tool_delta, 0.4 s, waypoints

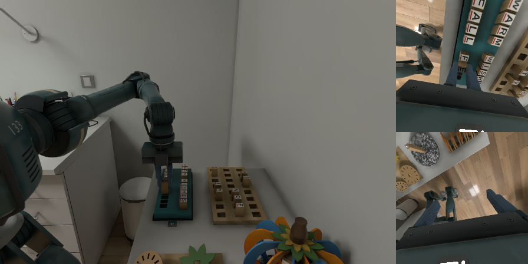R -208 142 -50, 0 100 0, -22 0 -97, 110. L -94 383 570, 1 100 -1, 100 -1 3, 19. Base. Camera 432, 0 36 93, 100 -1 0

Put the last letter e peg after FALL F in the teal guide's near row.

R500500500 L500500510500500500491
